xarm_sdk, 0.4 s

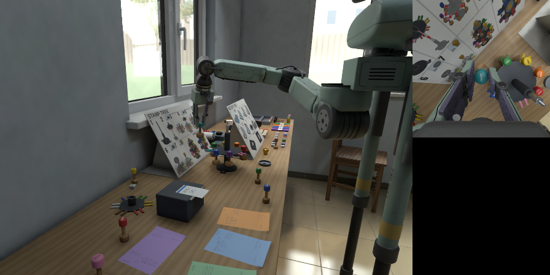R 750 -216 220, 18 -21 -96, -75 -66 1, 23. Base. Camera 364 825 436, 31 -92 -25, -95 -32 0
arm.set_servo_cartesian([750.0, -216.3, 219.7, 179.5, -15.9, -48.3])
arm.set_gripper_position(163)
base.move(0.0, 0.0, 0.0)

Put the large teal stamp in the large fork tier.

arm.set_servo_cartesian([749.8, -194.8, 211.3, 179.6, -15.7, -48.3])
arm.set_gripper_position(3)
base.move(0.0, -0.2, 0.0)
